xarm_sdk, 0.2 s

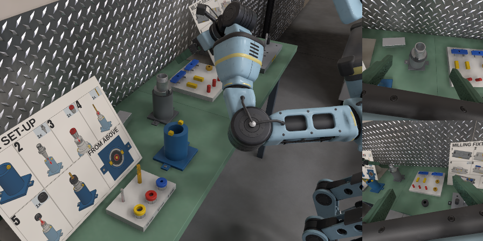R 401 -283 424, 83 38 -40, 41 -91 -1, 110. L 630 200 290, 72 -9 -69, -15 -99 -2, 110. Base. Camera 198 1066 739, 38 -71 -59, -88 -48 1
right.set_servo_cartesian([400.6, -282.5, 424.1, -179.0, -66.6, 23.5])
right.set_gripper_position(850)
left.set_servo_cartesian([629.7, 199.5, 289.9, -177.9, -46.3, -10.0])
left.set_gripper_position(850)
base.move(0.0, 0.0, 0.0)

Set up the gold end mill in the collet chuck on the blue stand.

right.set_servo_cartesian([400.6, -282.5, 424.2, -179.0, -66.6, 23.6])
left.set_servo_cartesian([646.1, 200.1, 279.9, -178.4, -43.5, -0.6])
base.move(0.0, 0.2, 0.0)
